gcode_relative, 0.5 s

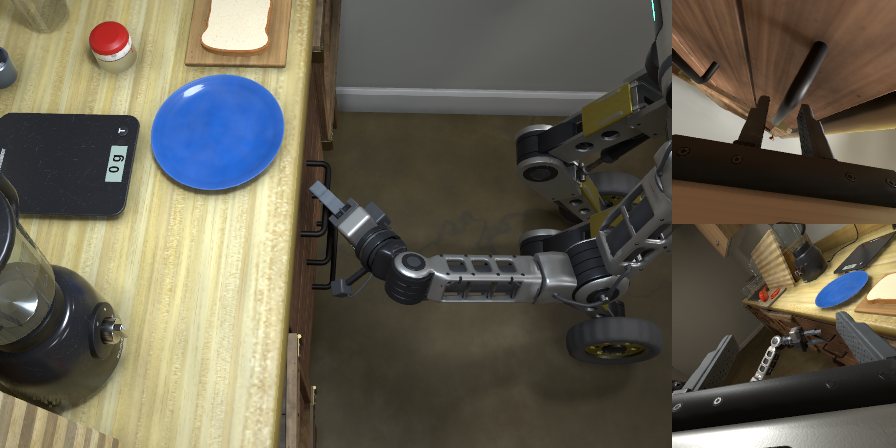R 406 -151 351, 48 88 -7, 79 -46 -41, 110. L 566 184 44, 65 -73 -21, 31 0 95, 33. Camera 453 784 1241, 7 -42 -91, -100 -6 -5

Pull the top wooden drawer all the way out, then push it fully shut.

T1 G91 G1 X0.0 Y-0.1 Z0.0
T2 G91 G1 X-48.6 Y52.4 Z15.0 A-0.4 B0.0 C-0.4 S66.5
